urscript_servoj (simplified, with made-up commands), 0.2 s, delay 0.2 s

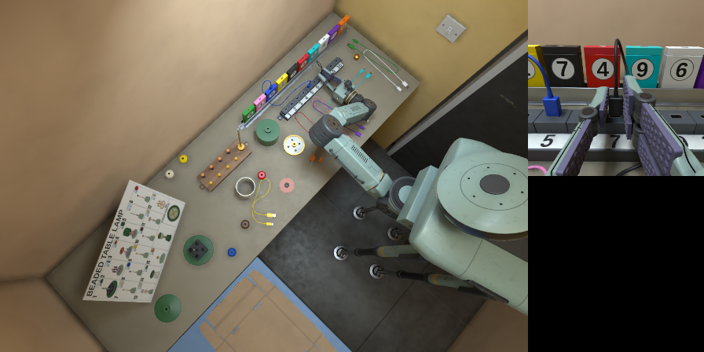R joints 8 104 124 115 -11 -98 52, 701 -411 68, 96 -25 -6, -26 -97 1, 16. Torso joints 608. Base. Camera 564 418 1440, 10 -21 -97, -87 -49 1
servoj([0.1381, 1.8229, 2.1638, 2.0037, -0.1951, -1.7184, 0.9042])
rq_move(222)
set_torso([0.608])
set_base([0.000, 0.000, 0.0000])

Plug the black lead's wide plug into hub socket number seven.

servoj([0.1425, 1.8143, 2.1716, 1.9920, -0.2180, -1.6936, 0.9064])
rq_move(238)
set_torso([0.606])
